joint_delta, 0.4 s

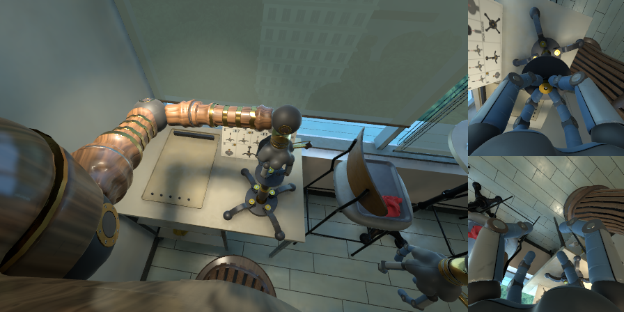R joints 107 88 -129 134 59 -65 -55, 304 -500 1128, 0 0 -100, 0 100 0, 80, tips 0 -50 179, 50 0 179, 0 50 179, -50 0 179. L joints 31 64 -94 118 65 -100 157, 514 3 1212, 0 1 -100, -33 -95 -1, 24, tips 0 21 178, 22 0 178, 0 -22 178, -22 -1 179. Torso joints 670. Base. Camera 102 18 1902, 52 17 -84, 31 -95 0

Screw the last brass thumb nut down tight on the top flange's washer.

R499499500499500500500499i500500500m500500500r500500500 L502534469499518546247485t501492496i489498495m498512494r514500493 B500500500
